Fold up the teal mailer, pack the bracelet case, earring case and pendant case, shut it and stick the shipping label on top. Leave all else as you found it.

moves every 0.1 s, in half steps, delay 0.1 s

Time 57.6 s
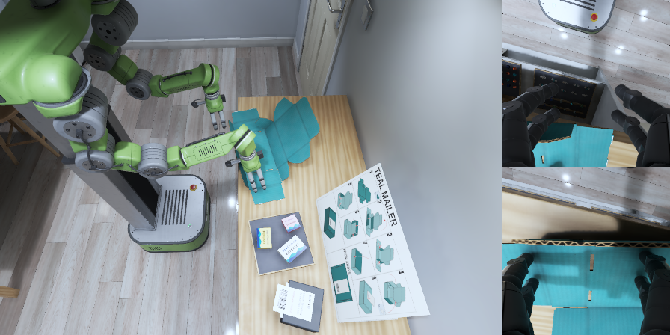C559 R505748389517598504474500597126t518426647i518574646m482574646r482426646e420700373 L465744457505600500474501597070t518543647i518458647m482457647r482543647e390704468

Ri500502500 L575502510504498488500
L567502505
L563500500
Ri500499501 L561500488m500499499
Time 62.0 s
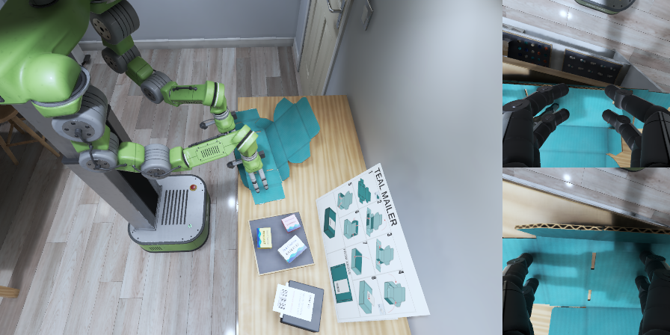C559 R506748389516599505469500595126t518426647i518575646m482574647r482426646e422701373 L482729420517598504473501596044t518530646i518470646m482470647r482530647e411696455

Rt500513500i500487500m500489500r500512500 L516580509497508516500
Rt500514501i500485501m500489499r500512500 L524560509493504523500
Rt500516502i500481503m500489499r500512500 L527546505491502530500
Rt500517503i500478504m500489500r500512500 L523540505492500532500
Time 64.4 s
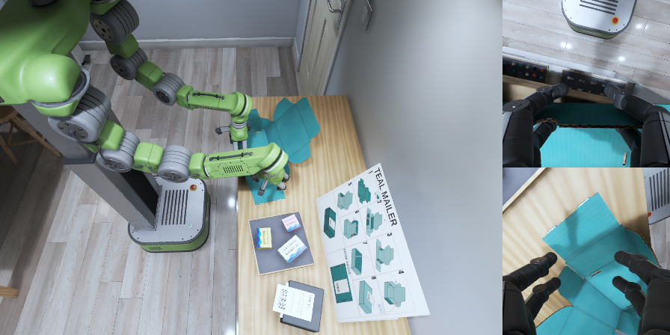C559 R519733372503597526407494535071t519457647i518543646m482543646r482457646e443690364 L487748422493600499478500597044t518530646i518470646m482471647r482530647e422697454

R523516488509464495500 Lm500496501
R523516488509464495500
R523516488507464496500 Lm500495501
R522516490506464494500 L499524503498500505500
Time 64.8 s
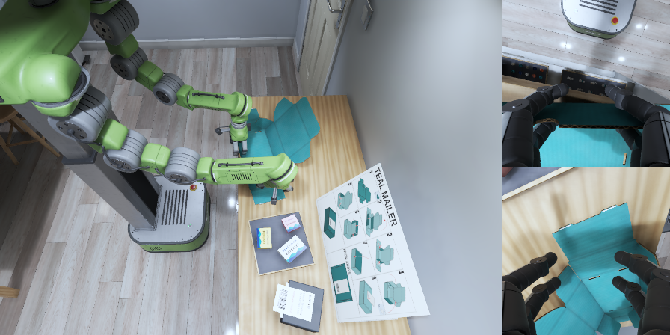C559 R523736370498595532401495509071t519457647i518543646m482543646r482457646e449688361 L487748422493600499478500597044t518531646i518470646m482471646r482530647e422697454

R524516490508464493500 Lm500495502
R530522494507466496500 Lt500499500
R544536510505472496500 Lr500498501
R553546532503480497500
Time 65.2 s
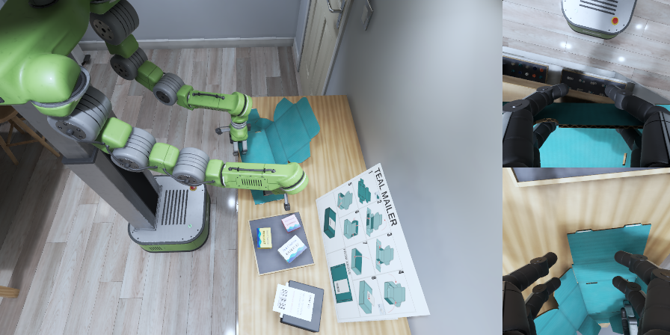C559 R528740368493593536401498484071t519457647i518543646m482543646r482457646e456685359 L487748422493600499477500597044t518530646i518470646m482470646r482530647e423696454

R535534558 L497524503
R501514570499498498500
R452504544 Lm500494502
R420500508 Lt500500501
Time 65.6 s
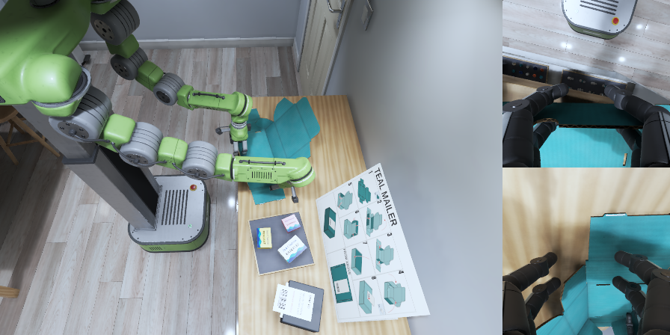C559 R532745379491593536403499477071t519457647i518543646m482543646r482457646e463682362 L487748422492600498477500597044t518530646i518470646m482471646r482530646e422697454

R413502498 Lr500497502
R423502509r500502500 Li500500501
R440504529
R454504545r500504500
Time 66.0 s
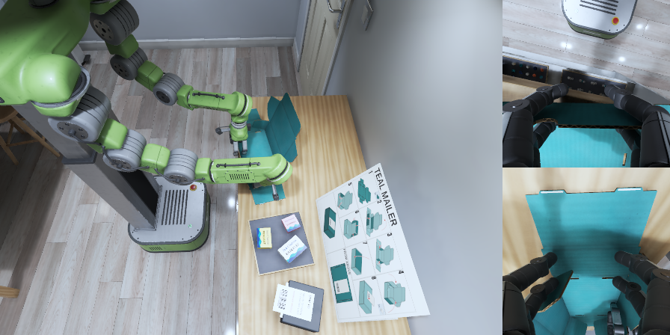C559 R515745380493593536402501478071t519457647i518543646m482543646r482454646e446694364 L487748422493600498477500597044t518530647i518470647m482470646r482530646e422697454

R471504557r500504500
R487502560r500504500
R504502556 Lt499500499
R514502548 Li500500499m500494502
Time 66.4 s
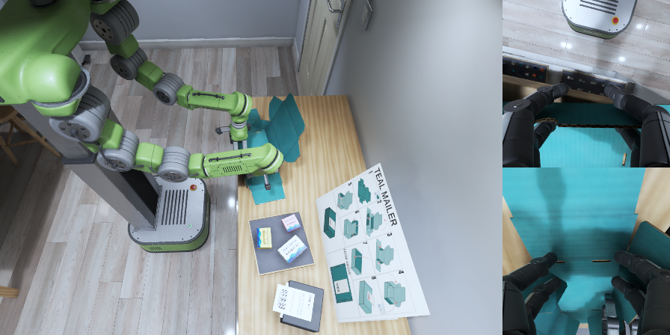C559 R510745391492593536403500478070t519457647i518543646m482542646r482458646e439697368 L487748422493600498477500597044t518530647i518470647m482470646r482530646e422697454

R522502535
R524502521
R509502489 Lt501500500r500498502
R493500454r500498500e486510484
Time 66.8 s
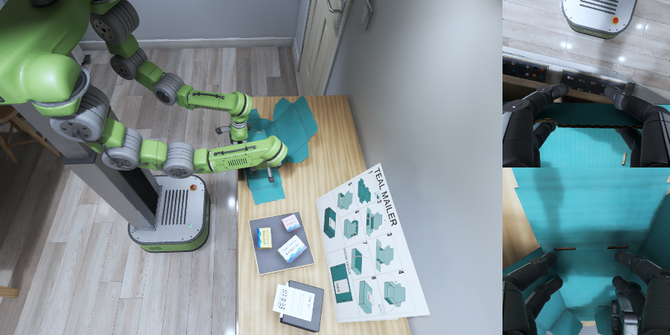C559 R514745398491593536403499477071t519457647i518543646m482543646r482460646e443696371 L487748422493600498477500597044t518530646i518470646m482470646r482530646e422697454

R496494421e492506471
R512486411r500497500e510492467 Lm500495502r500499501
R515490438
hold
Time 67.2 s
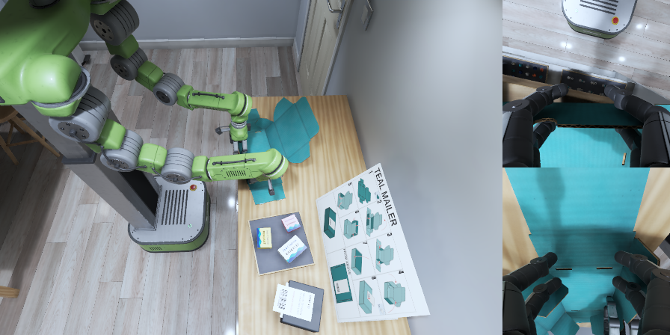C559 R514743382492593537403500478071t519457647i518543646m482543646r482458646e443696366 L487748422493600498477500597044t519530646i518470646m482470647r482530647e422697454

R502502499
hold
Lm500494502
hold
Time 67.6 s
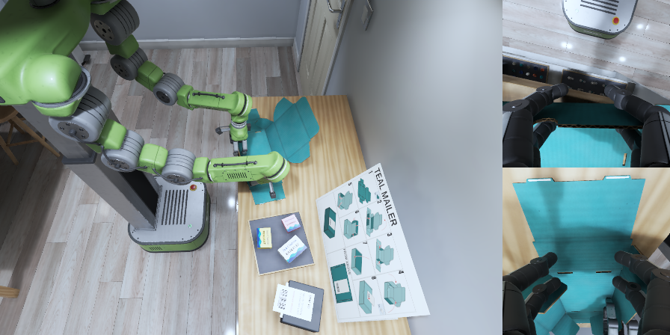C559 R514743381491593536403500478071t519457647i518543646m482543646r482457646e444695365 L487748422493600498477500597044t519530646i518470646m482470647r482530646e422697454

R504502499 Lm500494502
R506504500 Lt500501501r500499502
hold
hold
Li500501501m500493502
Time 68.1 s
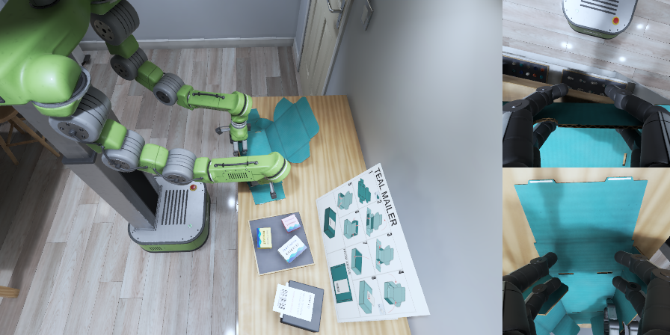C559 R514744381491593536403500478071t519457647i518543646m482543646r482457646e444695365 L487748422493600498477500597045t519531647i518470646m482470647r482530646e422697454

hold
R499494498500502500500
R490468491498508501500 Lt500499499
R483446481496516501500
R481454481494526502500 Li500500499
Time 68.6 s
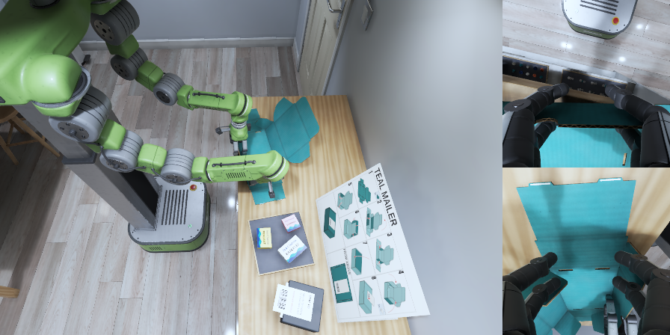C559 R514741380492593536402500480071t519457647i518543646m482543646r482457646e443694364 L487748422493600498477500597044t519531647i518470647m482470647r482530647e422697454

R482474485493532504500
R483488489493536504500
R486490490493536504500
R488490489493536504500 Li500499500
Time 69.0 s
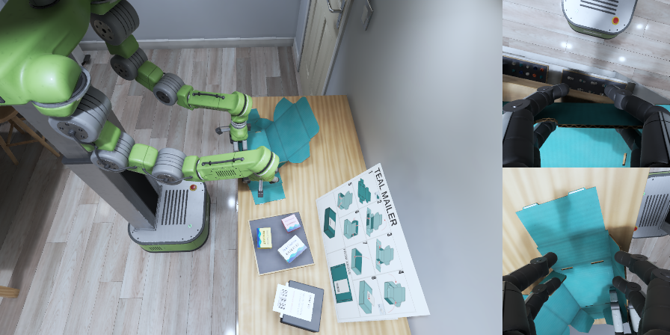C559 R509734376500595532400498505071t519457647i518543646m482543646r482457646e437694364 L487748422493600498477500597043t519530646i518471646m482470647r482530647e422697454

R488490489492536503500
R487490487492536503500
R486490490493536504500
R486490490493536504500 Lm500493502
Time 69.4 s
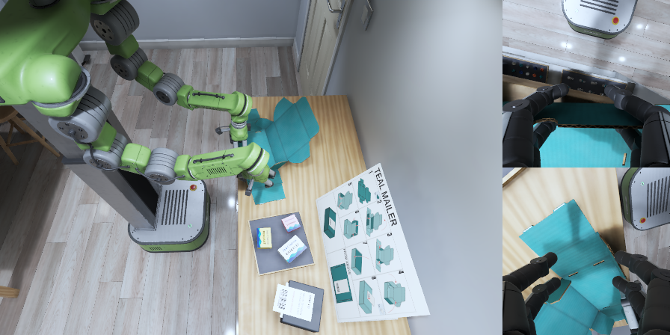C559 R506731374506596527405497531071t519457647i518543646m482543646r482457646e431694365 L487748422493600498477500597044t519530646i518470646m482470647r482530647e422697454

R486492490493536504500
R485496488491536505500
R483500489491536505500
R482506489494536506500
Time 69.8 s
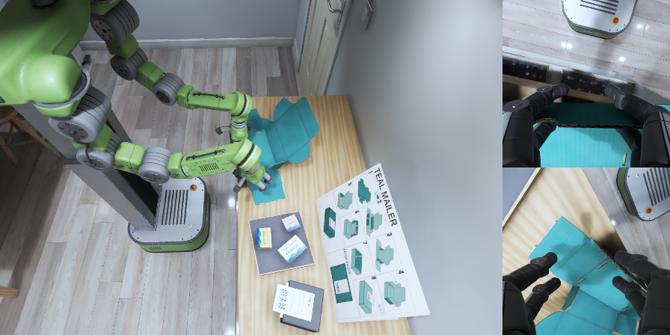C559 R503729371509598519416497555071t519457647i518543646m482543646r482457646e426694366 L487748422493600498477500597044t519530646i518470646m482470647r482530647e422697454

R479508488494536506500 Lr500500501
R479510488494536508500 Lt499500501
R479510488494536508500 Lm500492502
R479510488494536508500e482504504 Li500499501
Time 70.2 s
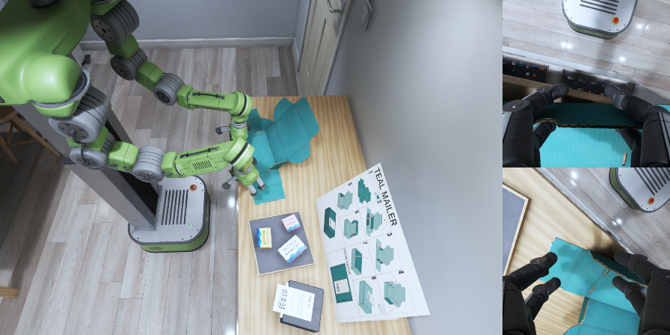C559 R498731368509599513433497575071t519457647i518543646m482543646r482457646e421694366 L487748422493600498477500597044t518530647i518470646m482470647r482530646e422697454

R479510488494536508500 Lr500500502
R481510487494536506500
R481510487492536507500 Lt501500500
R479514488492536509500
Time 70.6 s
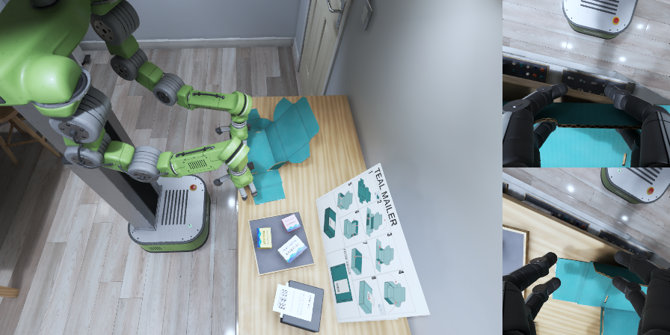C559 R493733365507600506455498590071t519457647i518543646m482543646r482457646e417694367 L487748422493600498477500597045t518530647i518469647m482470647r482530646e422697454

R482522489494534508500 Lt501500499i500501499
R486552490496526506500
R500574494498516501500
R532558500501506491500 Lr500501502
